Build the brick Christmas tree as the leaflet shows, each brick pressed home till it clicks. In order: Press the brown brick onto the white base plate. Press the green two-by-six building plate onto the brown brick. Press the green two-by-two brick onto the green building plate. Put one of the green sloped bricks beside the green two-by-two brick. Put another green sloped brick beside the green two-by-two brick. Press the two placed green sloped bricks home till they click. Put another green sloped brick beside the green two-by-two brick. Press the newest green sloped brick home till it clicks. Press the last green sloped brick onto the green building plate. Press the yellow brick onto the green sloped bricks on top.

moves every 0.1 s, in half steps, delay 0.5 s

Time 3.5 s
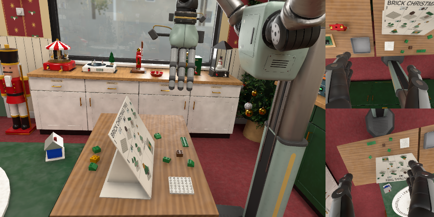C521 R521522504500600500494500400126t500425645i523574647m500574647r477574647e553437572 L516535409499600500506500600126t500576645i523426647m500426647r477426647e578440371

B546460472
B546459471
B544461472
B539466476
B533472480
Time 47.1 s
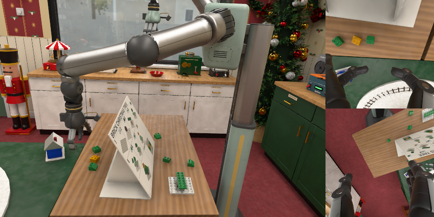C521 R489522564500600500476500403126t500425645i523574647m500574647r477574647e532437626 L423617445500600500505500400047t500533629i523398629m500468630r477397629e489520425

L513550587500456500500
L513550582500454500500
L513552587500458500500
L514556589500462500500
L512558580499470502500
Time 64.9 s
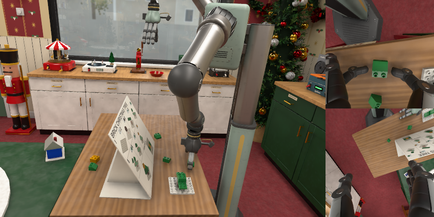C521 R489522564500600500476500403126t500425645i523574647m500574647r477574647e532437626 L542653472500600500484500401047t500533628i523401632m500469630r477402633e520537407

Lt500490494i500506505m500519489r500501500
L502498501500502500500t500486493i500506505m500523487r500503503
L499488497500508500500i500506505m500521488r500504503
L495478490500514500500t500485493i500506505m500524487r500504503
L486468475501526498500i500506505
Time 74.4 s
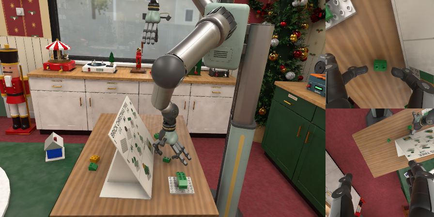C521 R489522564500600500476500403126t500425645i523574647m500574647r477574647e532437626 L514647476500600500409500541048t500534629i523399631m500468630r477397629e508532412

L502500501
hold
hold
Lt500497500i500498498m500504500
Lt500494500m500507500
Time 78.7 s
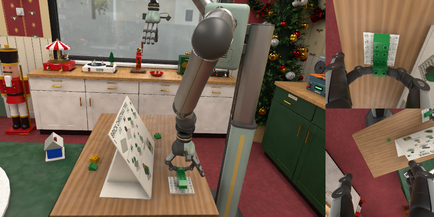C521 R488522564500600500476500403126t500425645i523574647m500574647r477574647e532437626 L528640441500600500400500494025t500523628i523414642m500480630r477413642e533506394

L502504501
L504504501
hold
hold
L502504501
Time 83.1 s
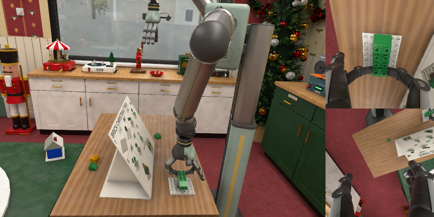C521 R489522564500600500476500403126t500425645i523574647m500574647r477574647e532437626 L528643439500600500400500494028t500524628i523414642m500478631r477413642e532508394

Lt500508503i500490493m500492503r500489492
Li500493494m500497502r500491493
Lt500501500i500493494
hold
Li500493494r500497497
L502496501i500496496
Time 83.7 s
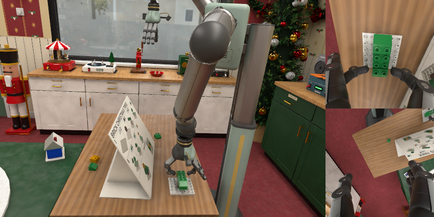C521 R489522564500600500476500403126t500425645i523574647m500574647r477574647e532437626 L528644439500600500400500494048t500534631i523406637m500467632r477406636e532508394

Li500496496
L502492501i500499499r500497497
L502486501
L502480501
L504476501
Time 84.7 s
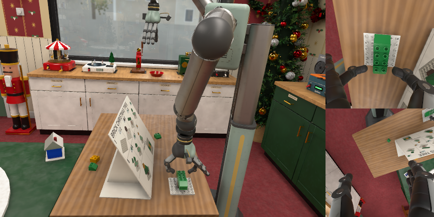C521 R489522564500600500476500403126t500425645i523574647m500574647r477574647e532437626 L528640439500600500400500494052t500536631i523397629m500466633r477400632e533506394

L502500490500436500500
L503500493498434499500
L502500494498434499500
L502500494500436500500
Re498500499 L502500494500436500500e510500497
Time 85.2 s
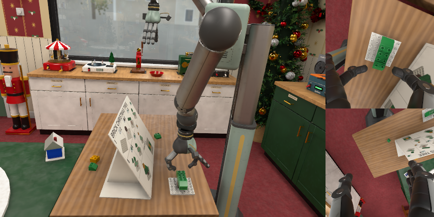C521 R489522565500600500476500403126t500425645i523574647m500574647r477574647e532437626 L528635438500600500407500464052t500536631i523398629m500466633r477400632e536500393

L503500493500436500500
L501498492500434500500
L506500491498438499500
L503500493498448499500
L502502494500460500500
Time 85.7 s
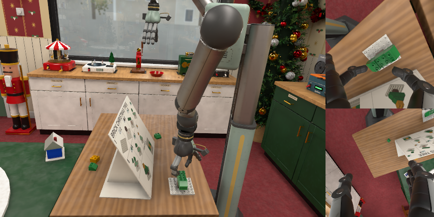C521 R489522564500600500476500403126t500425645i523574647m500574647r477574647e532437626 L528635435500600500445500417052t500536631i523398629m500466633r477400632e537499392

L501504496500474500500
L503504499500486500500
L501502498
hold
L502500501
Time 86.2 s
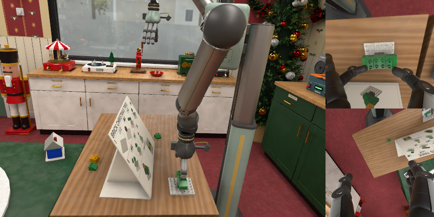C521 R489522564500600500476500403126t500425645i523574647m500574647r477574647e532437626 L528636433500600500497500400052t500536631i523398629m500466633r477400632e539499392

hold
hold
hold
L505500504
L509504506500502500500
L507504505502502501500
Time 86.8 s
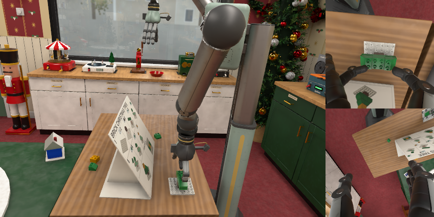C521 R489522564500600500476500403126t500425645i523574647m500574647r477574647e532437626 L528637432500600500507500400052t500536631i523398629m500466633r477400632e538499392

L503504503504500501500
L504506501
L504510501
L504512501
L502510501
L502510501
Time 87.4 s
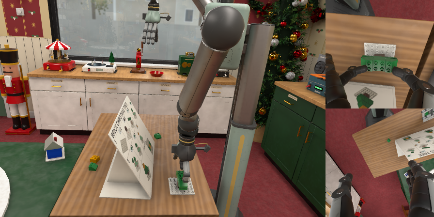C521 R489522564500600500476500403126t500425645i523574647m500574647r477574647e532437626 L529638433500600501506501400052t500536631i523398629m500466633r477400632e538500392

L502512501t500499501
L502512501t500499502
Lm500500502
Lt500499503m500500503
hold
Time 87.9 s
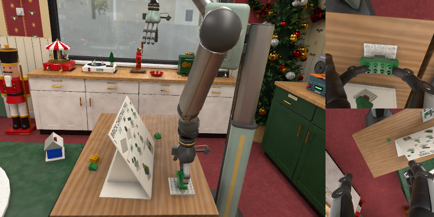C521 R489522565500600500476500403126t500425645i523574647m500574647r477574647e532437626 L529640433500600502506502400052t500536630i523398629m500466632r477400632e537501392

hold
L502514501m500500504
L502520501
L502522501
L501526503t500498503
L502528501
L502532501m500501505
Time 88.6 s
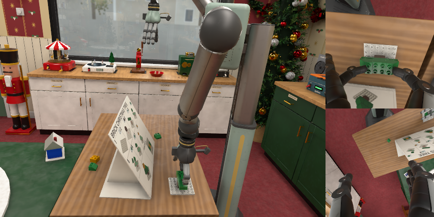C521 R489522565500600500476500403126t500425645i523574647m500574647r477574647e532437626 L529640433499600502506502400052t500536631i523398629m500466632r477400632e537502392

Lt500496503
Lm500501506
Lt500495504
Lt500494504m500501507
L502528501t500493501m500505502r500497498
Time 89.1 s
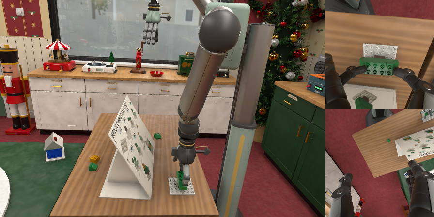C521 R489522565500600500476500403126t500425645i523574647m500574647r477574647e532437626 L529641433499600501506501400055t500538631i523398629m500465631r477400632e536502393

L502510501t500493500i500503502m500509500r500499499
L502492501t500493499i500504503m500509499r500501500
L501480503498502499500i500504504r500502502
L500472500i500503503m500508497r500504503
L493462484499500502500t500496498m500505498
L482454465t500496497m500504498
L462446433498500506500t500501500i500495495m500497501r500494495
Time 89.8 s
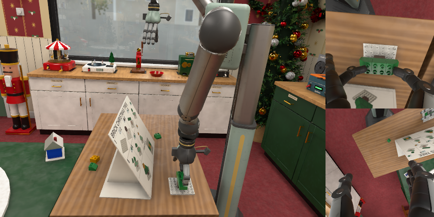C521 R489522565500600500476500403126t500425645i523574647m500574647r477574647e532437626 L529640433500600502506502400053t500537631i523399631m500465632r477399631e536502393

L447444410497502507500t500500501m500497502e558446499
L439446399497502507500t500501501m500496502r500495496
L435448397494500509500
L433450398494500509500
L429452403496502509500
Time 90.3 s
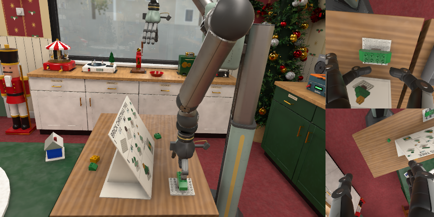C521 R489522565500600500476500403126t500425645i523574647m500574647r477574647e532437626 L526631427499600501505501400036t500529628i523403634m500475629r477404634e542494392

L423456405496502511500
L416458407494502510500e496506499
L413464416494502510500e486518497
L403466423495502513500e474524496
L395474435495502513500e463530496
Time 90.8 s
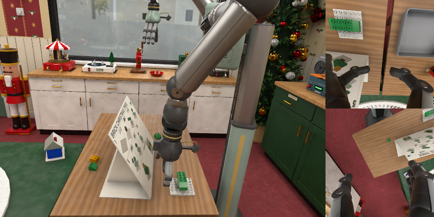C521 R489522564500600500476500403126t500425645i523574647m500574647r477574647e532437626 L508617399491600497504498400041t500530629i523398629m500471631r477397629e554482392

L388482452496504511500e445542498
L382492471497504507500e428554502
L380500489500504506500e420564507
L379510508503504503500
L383516525504504501500
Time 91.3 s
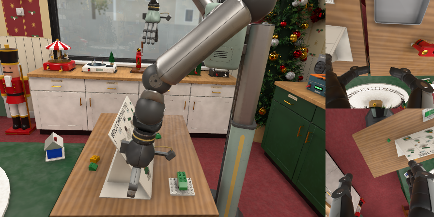C521 R489522564500600500476500403126t500425645i523574647m500574647r477574647e532437626 L483606375480598493503494400041t500530629i523398629m500471631r477397629e552483392

L394526544505504498500
L405530561506504496500
L420536583507504492500
L440542599509502488500
L461546609510502487500
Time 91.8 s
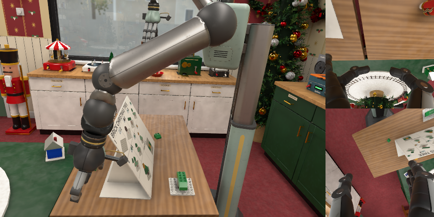C521 R488522564500600500476500403126t500425645i523574647m500574647r477574647e532437626 L450607371475597496499495400041t500530629i523398629m500471631r477397629e533498393

L477548618508502486500
L495548623507502488500
L507546623506502490500
L516546624508500490500
L521546622507500492500
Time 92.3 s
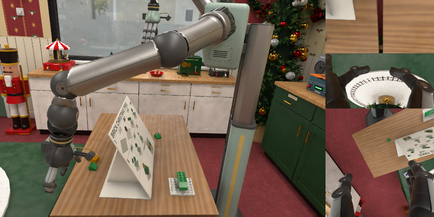C521 R488522565500600500476500403126t500425645i523574647m500574647r477574647e532437626 L427617392483598504496504400041t500530629i523398629m500471631r477397629e508515406

L523546621506502491500
L525546622506502491500
L526542609507500494500e481528533
L523536589504500495500
L517524560503500497500
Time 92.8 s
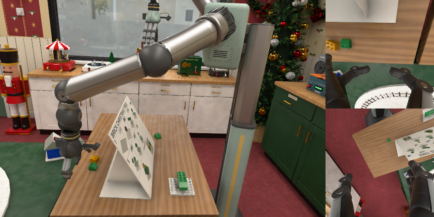C521 R489522564500600500476500403126t500425645i523574647m500574647r477574647e532437626 L427631425494599512495512401041t500530629i523398629m500471631r477397629e498525417

L514514536503500497500
L507506516
L503502508
hold
hold
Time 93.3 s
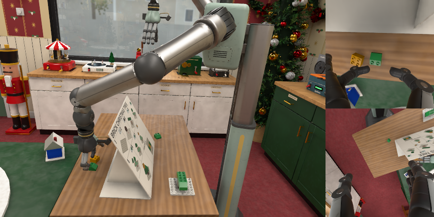C521 R488522565500600500476500403126t500425645i523574647m500574647r477574647e532437626 L433643454500599516495516401041t500530629i523398629m500471631r477397629e494533425

hold
hold
hold
L504496501
hold
hold
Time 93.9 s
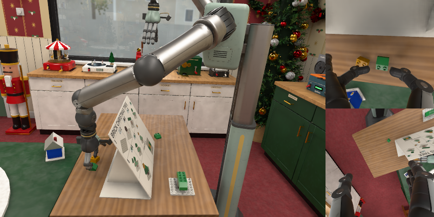C521 R489522565500600500476500403126t500425645i523574647m500574647r477574647e532437626 L434645457501598517496517402041t500530629i523398629m500471631r477397629e494535427

hold
L503500499
L501506498
L501518498
L502528501
L504526501
L504518501
L502510501499500502500
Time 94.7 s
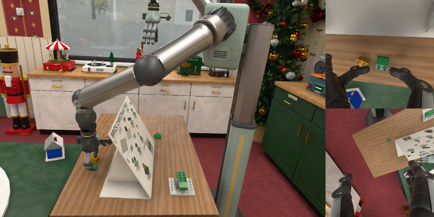C521 R489522564500600500476500403126t500425645i523574647m500574647r477574647e532437626 L434645456501598517496517402041t500530629i523398629m500471631r477397629e494535428

hold
hold
Lm500499500
hold
L504498501
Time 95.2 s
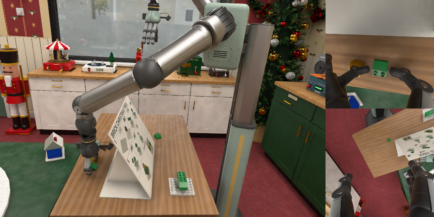C521 R488522565500600500476500403126t500425645i523574647m500574647r477574647e532437626 L433651456501598517496517402041t500530629i523398629m500471631r477397629e493538431

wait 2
L502498501t500497500m500502500
Lt500494500m500505500
Lt500491500m500509500
Lt500489500m500511500
Lt500500499i500500501m500503499
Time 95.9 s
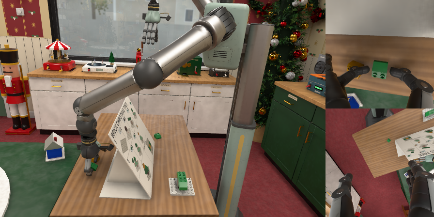C521 R489522564500600500476500403126t500425645i523574647m500574647r477574647e532437626 L434652456501599517496517402042t500530629i523398629m500471631r477397629e493538431

Lt500496497i500502502m500511494r500503503
Lt500490493i500505505m500520487r500506505
Lt500486492i500506505m500522486r500506505
L502494501i500506505m500520490r500506505
L501480496500502500500t500483492i500506505m500522490r500506505
L499462487499504502500i500506505r500506505
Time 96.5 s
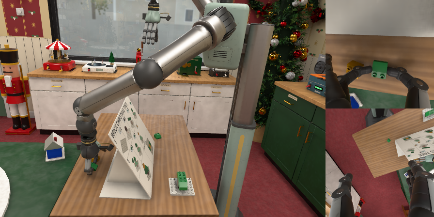C521 R489522564500600500476500403126t500425645i523574647m500574647r477574647e532437626 L433652456501599517496517402028t500523630i523397629m500477632r477397629e493538431

L496444462497508501500t500483491i500507505r500506504
L491434434497512503500
L486432411496516505500m500523488r500503502
L485438395494518504500i500503502r500504503
L487442385491518505500
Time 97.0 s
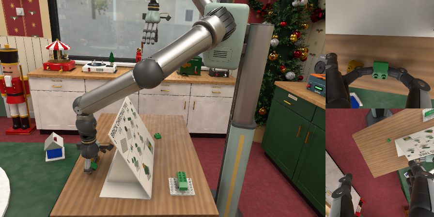C521 R488522565500600500476500403126t500425645i523574647m500574647r477574647e532437626 L433651456501599517495517402026t500524629i523404635m500480628r477405636e493538430

L491450387491520505500i500503502r500501501
L496454385491522507500i500501501r500498499
L505460388489524506500
L519464387486528508500t500484490i500499499
L532472392484534507500
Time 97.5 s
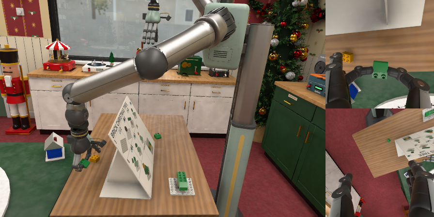C521 R489522564500600500476500403126t500425645i523574647m500574647r477574647e532437626 L430635436499599514483513402025t500523629i523411640m500480629r477411640e495527421

L554482401484540507500
L572490416485546505500
L590498435486548503500
L602506454487548499500
L608510476491546496500
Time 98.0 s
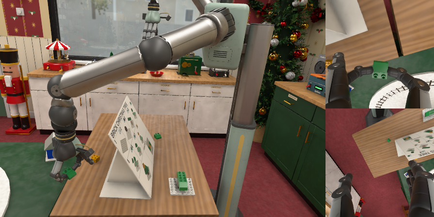C521 R488522565500600500476500403126t500425645i523574647m500574647r477574647e532437626 L430623404495600505461503408025t500523629i523413641m500480629r477412640e499519414

L614512495495544496500i500494496m500522489
L617510514498540495500
L616510533500536494500
L612510548503530493500
L610508558504526491500e543472489
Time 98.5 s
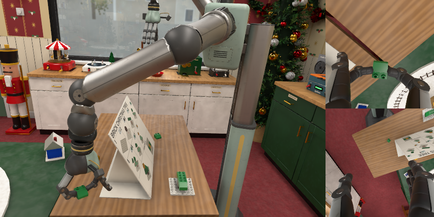C521 R489522564500600500476500403126t500425645i523574647m500574647r477574647e532437626 L450622382492599494426490433025t500523629i523417644m500480629r477411640e518510400

L605504567504522491500e542476491
L602504574505520493500
L600504580505518493500
L600506584505516493500
L596506585505514493500
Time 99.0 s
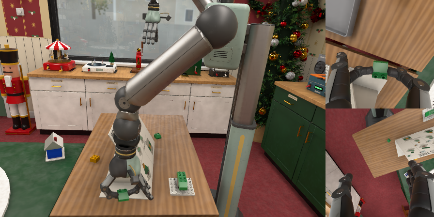C521 R489522564500600500476500403126t500425645i523574647m500574647r477574647e532437626 L481626388495600494407493465025t500523629i523417643m500480629r477411640e535498393

L595510587504514495500
L586516581504514495500
L574520570504512495500
L550524548
L526524527
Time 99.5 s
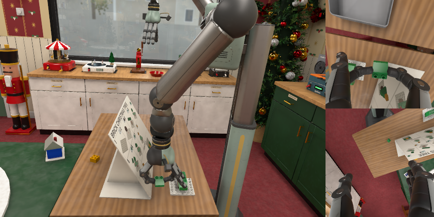C521 R489522564500600500476500403126t500425645i523574647m500574647r477574647e532437626 L508628408501600497401501483025t500523629i523416643m500480629r477411640e544492391

L513514511
L505504504
hold
L502498501500502500500t500484489m500522490
hold
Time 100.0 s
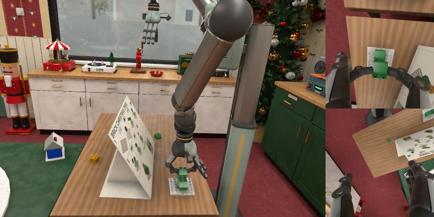C521 R489522565500600500476500403126t500425645i523574647m500574647r477574647e532437626 L529633428505600500400505494025t500523629i523416643m500480629r477411640e541495392

L502498501
hold
hold
hold
L501500503
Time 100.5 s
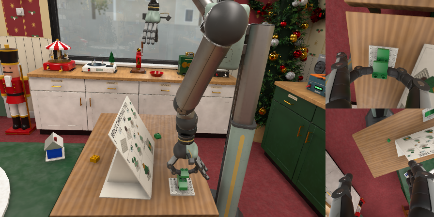C521 R489522564500600500476500403126t500425645i523574647m500574647r477574647e532437626 L530635429506600500400506494025t500523629i523416643m500480629r477411640e539497392

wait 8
L499500497
L498500495500498500500
L499502497
L501506498
L502510501
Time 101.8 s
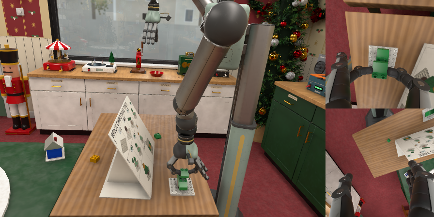C521 R489522564500600500476500403126t500425645i523574647m500574647r477574647e532437626 L530635429506600500400506494025t500523629i523416643m500479629r477411640e539497392

L502510501
L502508501
L504508501
L504510501
L502510501
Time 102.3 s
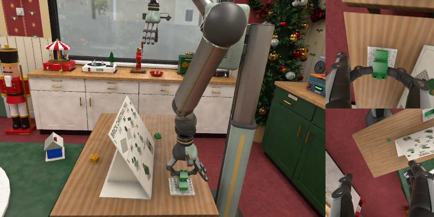C521 R489522564500600500476500403126t500425645i523574647m500574647r477574647e532437626 L529637429506600500400506494025t500523629i523416643m500479629r477411640e538499392

L502514501
L502520501
L502524501t500485494m500524487
L502524501
hold
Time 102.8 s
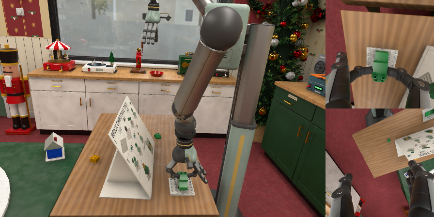C521 R489522565500600500476500403126t500425645i523574647m500574647r477574647e532437626 L529639429506600500400506494025t500523628i523416643m500479629r477411640e537500392

L502520501t500485494m500524491
hold
hold
L500504500
L500494500
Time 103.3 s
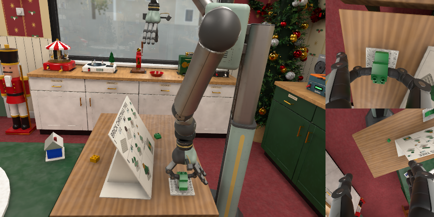C521 R489522565500600500476500403126t500425645i523574647m500574647r477574647e532437626 L529641429506600500400506493025t500523626i523416643m500479625r477411640e536502393

L500490500
L500486500
Lm500523488
L503494503
hold
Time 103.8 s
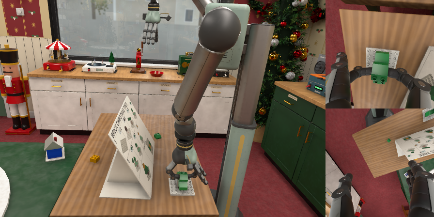C521 R489522565500600500476500403126t500425645i523574647m500574647r477574647e532437626 L529640429506600500400506494025t500522626i523416643m500479627r477411640e536502393

hold
hold
hold
hold
hold
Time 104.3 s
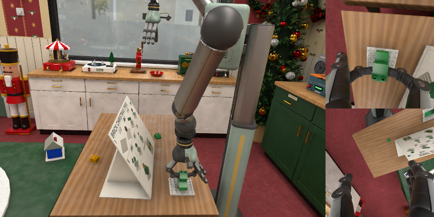C521 R489522565500600500476500403126t500425645i523574647m500574647r477574647e532437626 L529638429506600500400506494025t500523628i523416643m500480628r477411640e537500392

hold
L502500501501502492500
L500500500503504486500
L498498499502504490500
hold
L502500501
L504504501
